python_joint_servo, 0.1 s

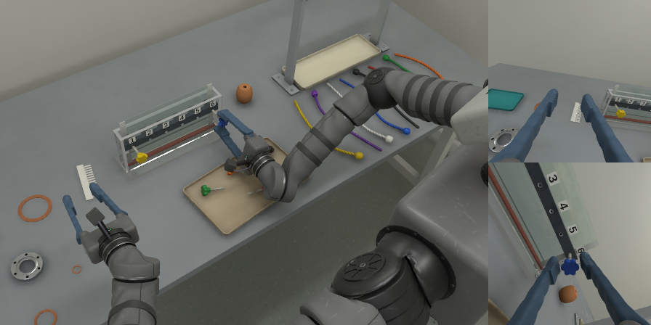R joints 69 10 -119 83 18 -113 -97, 675 -43 95, 99 -14 0, -3 -21 98, 37. L joints 44 78 -70 114 -25 -34 -59, 628 394 204, 97 -14 -18, -15 -99 0, 42. Camera -41 622 1118, 44 -46 -77, -69 -72 5
right.servo_j([1.196, 0.169, -2.086, 1.441, 0.311, -1.970, -1.695])
right.gripper.move(0.037)
left.servo_j([0.767, 1.364, -1.225, 1.982, -0.432, -0.591, -1.038])
left.gripper.move(0.042)

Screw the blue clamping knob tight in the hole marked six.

right.servo_j([1.239, 0.148, -2.149, 1.443, 0.379, -1.987, -1.883])
right.gripper.move(0.020)
left.servo_j([0.767, 1.364, -1.224, 1.982, -0.434, -0.589, -1.037])
